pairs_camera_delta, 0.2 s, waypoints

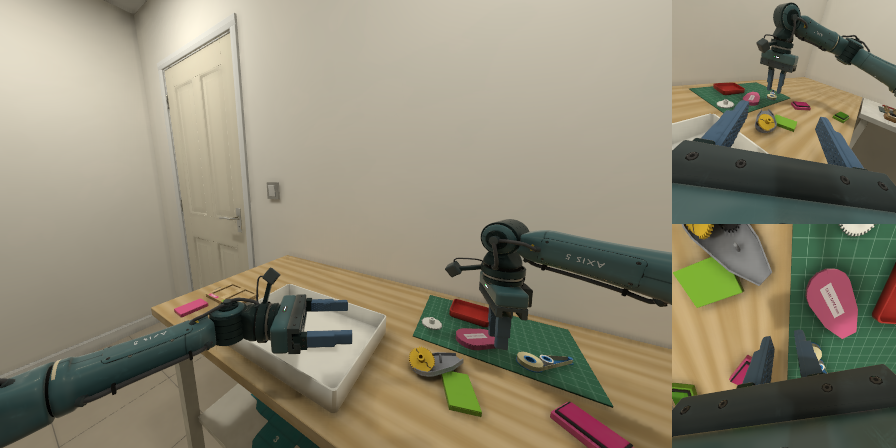R 330 229 456, 6 98 17, 32 -18 93, 27. L 14 177 415, 100 -1 3, 3 19 -98, 85. Base. Camera 389, 0 -98 -19

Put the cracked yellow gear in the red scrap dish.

R: position x=-40 y=-3 z=-7 rotation rx=+1.5 ry=-15.0 rz=+1.1 | L: position x=+0 y=+0 z=+0 | base forward=+0 left=+0 turn_left=+0.0
